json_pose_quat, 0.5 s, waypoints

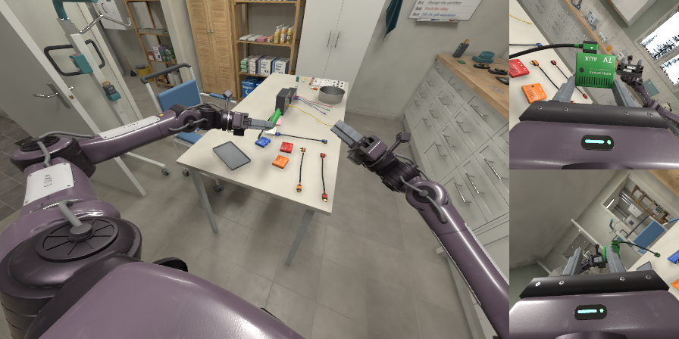R 621 62 319, 15 92 36, 72 15 -68, 45. L 604 279 265, 54 -82 -18, -60 -52 61, 69. Camera 126 44 590, 60 36 -71, 51 -86 0
{"right": {"position": [0.621, 0.062, 0.319], "rotation": [0.741, -0.540, -0.166, -0.363], "gripper": 0.045}, "left": {"position": [0.604, 0.279, 0.265], "rotation": [0.472, 0.758, -0.124, 0.433], "gripper": 0.069}}

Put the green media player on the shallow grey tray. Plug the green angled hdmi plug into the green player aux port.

{"right": {"rotation": [0.741, -0.540, -0.167, -0.363]}, "left": {"position": [0.613, 0.401, 0.256], "rotation": [0.230, 0.901, -0.182, 0.319], "gripper": 0.059}}
